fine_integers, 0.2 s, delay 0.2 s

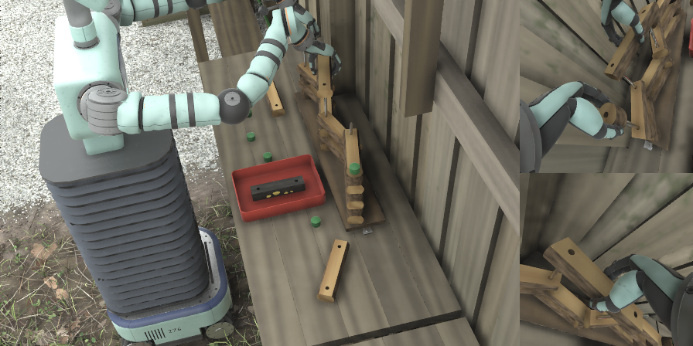R 643 -80 239, 0 0 -100, 97 -25 0, 38, tips 13 12 105, 20 63 105, 6 63 105. L 629 92 239, 0 0 -100, -82 58 0, 33, tips 13 -12 105, 20 -58 106, 6 -58 105. Base. Camera 285 -1520 1372, 6 70 -72, 97 -20 -11
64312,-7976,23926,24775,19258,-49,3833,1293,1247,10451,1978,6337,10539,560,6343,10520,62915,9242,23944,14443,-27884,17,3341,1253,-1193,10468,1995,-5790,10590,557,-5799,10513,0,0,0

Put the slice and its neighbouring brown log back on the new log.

64216,-8048,22480,24870,19333,-9,2380,1389,2992,10153,1889,5378,10364,525,5379,10244,62989,9309,22474,14440,-27879,22,1832,1338,-2615,10271,1911,-5256,10468,534,-5071,10285,11,5,1
